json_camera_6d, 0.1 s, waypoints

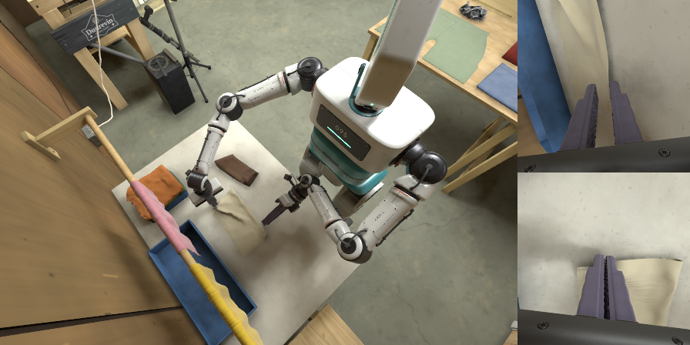R -201 137 1184, 7 41 91, 82 -54 18, 2. L 34 209 1131, -64 66 40, 55 3 84, 16. Base. Camera 1152, -4 -42 -91
{"right": {"position": [-0.201, 0.137, 1.184], "rotation": [-0.570, -0.734, 0.370, 0.819, -0.545, 0.180], "gripper": 0.002}, "left": {"position": [0.034, 0.209, 1.131], "rotation": [-0.539, -0.753, 0.378, 0.547, 0.028, 0.836], "gripper": 0.016}, "base": [0.000, 0.000, 0.000]}

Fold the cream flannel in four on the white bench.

{"right": {"position": [-0.202, 0.146, 1.182], "rotation": [-0.595, -0.717, 0.363, 0.801, -0.568, 0.191], "gripper": 0.000}, "left": {"position": [0.035, 0.209, 1.131], "rotation": [-0.539, -0.753, 0.378, 0.558, 0.018, 0.830], "gripper": 0.016}, "base": [0.000, 0.000, 0.000]}
